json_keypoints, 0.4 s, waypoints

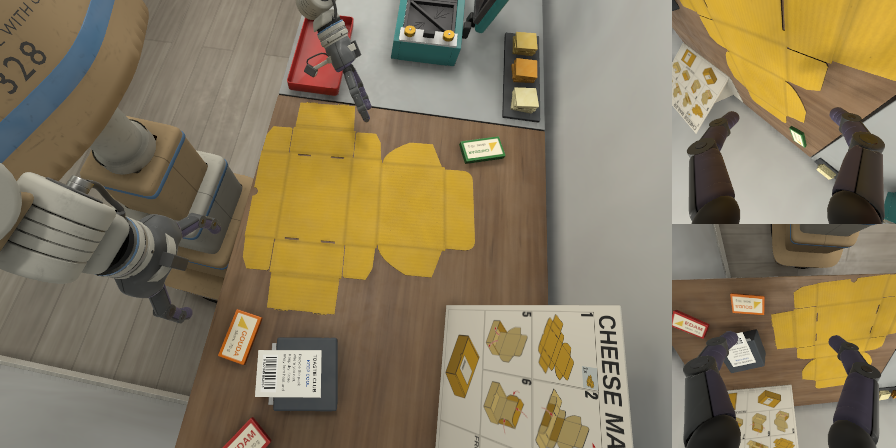R 358 -238 249, 5 9 -99, 0 100 9, 109, tips 0 -63 146, 0 62 147. L 513 206 95, 58 -50 -65, -9 75 -66, 108, tips 0 63 146, 0 -62 147. Base. Camera 584 -284 724, -10 32 -94, 97 25 -2
{"right": {"points": [351.9, -248.9, 368.1, 358.1, -302.2, 242.9, 357.9, -174.0, 254.5], "thumb": [0.0, -63.0, 146.3], "index": [0.0, 62.2, 147.0]}, "left": {"points": [444.4, 265.7, 172.9, 507.7, 253.8, 53.0, 519.1, 157.6, 137.4], "thumb": [0.0, 62.9, 146.3], "index": [0.0, -62.2, 147.0]}, "base": [0.0, 0.0, 0.000]}

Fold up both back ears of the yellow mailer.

{"right": {"points": [424.9, -246.8, 307.1, 449.6, -256.8, 179.3, 447.5, -159.8, 212.5], "thumb": [0.0, -52.9, 145.8], "index": [0.0, 44.2, 146.5]}, "left": {"points": [444.5, 264.9, 163.9, 508.9, 243.6, 52.2, 518.1, 166.1, 120.2], "thumb": [0.0, 53.1, 146.5], "index": [0.0, -45.0, 147.0]}, "base": [0.3, 0.0, -0.001]}
